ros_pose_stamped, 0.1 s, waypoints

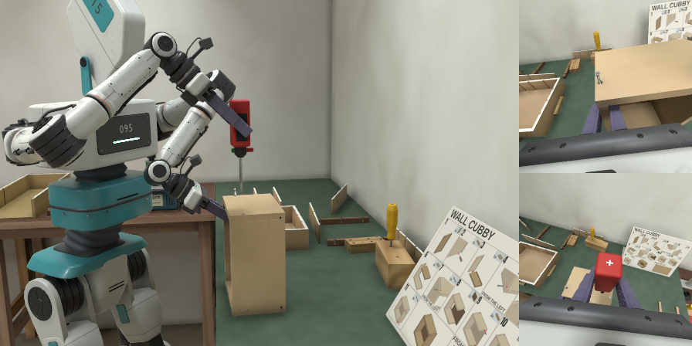R 531 -12 441, 52 47 -71, 68 -73 1, 42. L 448 95 173, 64 51 -57, 63 -78 0, 15. Base. Camera 1162 -1036 577, -49 85 -20, 87 50 -2
right_pose: {position: {x: 0.5313, y: -0.0124, z: 0.4411}, orientation: {x: -0.859, y: -0.342, z: -0.356, w: 0.134}}
right_gripper: {position: 0.0416}
left_pose: {position: {x: 0.4481, y: 0.0945, z: 0.1733}, orientation: {x: -0.837, y: -0.295, z: -0.435, w: 0.153}}
left_gripper: {position: 0.0146}
base: {forward: 0.0000, left: 0.0000, turn_left: 0.000}

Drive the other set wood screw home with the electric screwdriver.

right_pose: {position: {x: 0.4936, y: 0.0416, z: 0.4437}, orientation: {x: -0.790, y: -0.484, z: -0.327, w: 0.188}}
right_gripper: {position: 0.0015}
left_pose: {position: {x: 0.4490, y: 0.0955, z: 0.1723}, orientation: {x: -0.837, y: -0.296, z: -0.435, w: 0.151}}
left_gripper: {position: 0.0000}
